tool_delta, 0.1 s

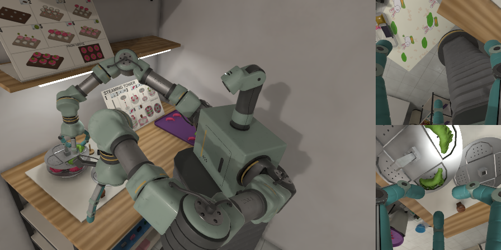R -411 726 821, 0 100 0, 98 0 -18, 45, tips 0 -31 133, 26 15 133, -26 16 133. L -130 546 432, 0 100 0, -44 0 90, 142, tips 0 82 147, 71 -41 147, -71 -41 147. Base. Camera 1721, 7 55 83, 99 -13 0

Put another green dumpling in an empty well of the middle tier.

R509507500500500500501t500500500i500500500m500500500 L500500499
